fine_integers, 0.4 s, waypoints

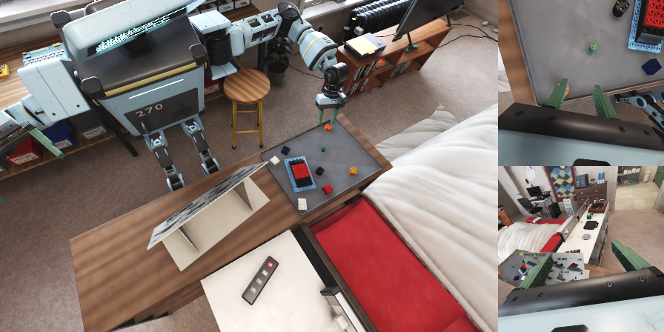R 387 -299 490, 86 39 -34, 42 -91 2, 110. L 352 611 90, 33 -15 -93, -39 -92 1, 48. Base. Camera 775 -24 896, -42 24 -87, 48 88 1
38708,-29898,48973,-23406,-5368,-16481,11000,35201,61139,9013,29542,-5899,5424,4763,0,0,0

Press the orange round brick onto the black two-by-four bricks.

38725,-29897,48943,-23420,-5362,-16472,11000,33061,65682,6456,29181,-6129,6248,4763,-2,-8,-2
